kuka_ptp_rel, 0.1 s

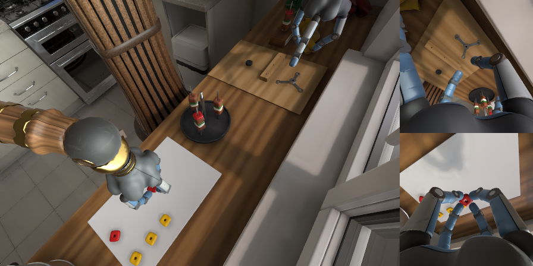R joints 57 71 -110 90 69 -71 10, 664 -355 109, 0 0 -100, 87 49 0, 26, tips 0 -23 178, 22 0 178, 0 23 178, -24 0 178. L joints 57 83 -111 95 80 -69 -127, 675 366 198, 0 0 -100, 98 20 0, 36, tips 0 28 179, 146 0 157, 0 -28 179, -146 0 157. Torso joints 528. Camera 904 -295 637, -44 26 -86, 66 74 -11

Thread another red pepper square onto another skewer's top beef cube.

R: PTP_REL {A1 -0.69, A2 0.23, A3 0.40, A4 2.35, A5 -0.44, A6 -0.94, A7 3.52}
R: GRIP(11.5)
L: PTP_REL {A1 -0.01, A2 -0.05, A3 -0.05, A4 -0.03, A5 -0.06, A6 0.05, A7 0.01}
L: GRIP(35.9)
SET_torso({t1 0.9})
